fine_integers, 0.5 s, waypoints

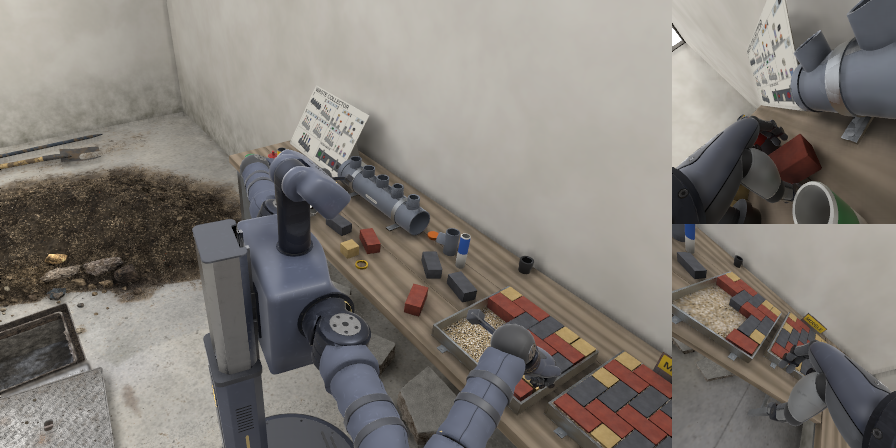R 410 -379 1011, 0 0 -100, 98 20 0, 55, tips 15 12 125, 24 82 125, 6 81 126, -10 40 66, -22 39 60. L 422 804 812, 10 32 -94, -29 -90 -33, 69, tips 15 -4 125, 24 -89 126, 6 -89 126, -10 -40 66, -21 -39 59. Base. Camera -215 -871 1875, 32 76 -56, 93 -37 2
41021,-37945,101113,-19822,-24360,-81,5452,1499,1173,12456,2382,8155,12546,633,8094,12559,-986,3993,6635,-2167,3880,5969,42242,80383,81238,-27698,4309,-686,6941,1531,-447,12480,2369,-8904,12555,609,-8871,12563,-959,-4036,6560,-2149,-3942,5940,0,0,0

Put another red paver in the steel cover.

41018,-37949,101110,-19820,-24361,-80,5465,1495,1201,12455,2379,8219,12547,628,8151,12554,-990,3984,6635,-2145,3877,5966,42248,80386,80725,-27697,4322,-678,5047,1528,-1493,12480,2370,-7804,12555,609,-7671,12563,-961,-4048,6562,-2134,-3940,5943,1,0,1
